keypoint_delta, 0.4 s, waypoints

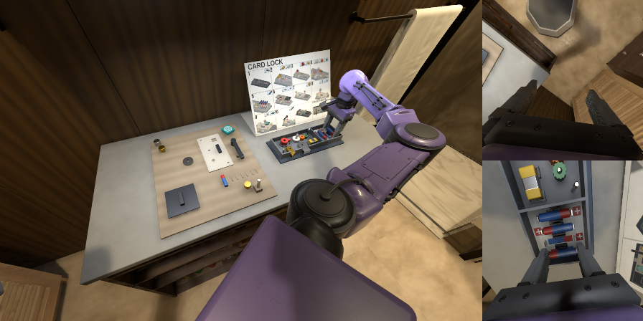R 401 511 621, 0 100 0, -38 0 93, 53. L -400 322 -14, 0 100 0, -60 0 -80, 94. Base. Head -53 49. Camera 549, 0 76 65, 100 0 0

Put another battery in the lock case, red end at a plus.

R501484500498500504502500496 L500500500 B500500500
